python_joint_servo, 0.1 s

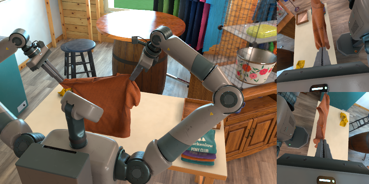R joints 152 46 -94 105 -35 84 -23, 387 -132 464, 18 47 -86, 98 2 21, 3. L joints 140 64 -82 115 -39 90 -23, 372 230 404, 19 -52 -83, -98 -2 -21, 3. Torso joints 527. Base. Camera -587 -373 1045, 82 18 -55, 23 -97 2
right.servo_j([2.656, 0.800, -1.642, 1.840, -0.613, 1.470, -0.404])
right.gripper.move(0.003)
left.servo_j([2.446, 1.115, -1.425, 2.014, -0.688, 1.566, -0.401])
left.gripper.move(0.003)
torso.move(0.527)
base.move(0.000, 0.000, 0.000)

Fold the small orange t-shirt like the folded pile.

right.servo_j([2.658, 0.795, -1.641, 1.839, -0.613, 1.469, -0.401])
right.gripper.move(0.005)
left.servo_j([2.447, 1.121, -1.425, 2.014, -0.687, 1.570, -0.404])
left.gripper.move(0.001)
base.move(0.009, -0.026, 0.001)
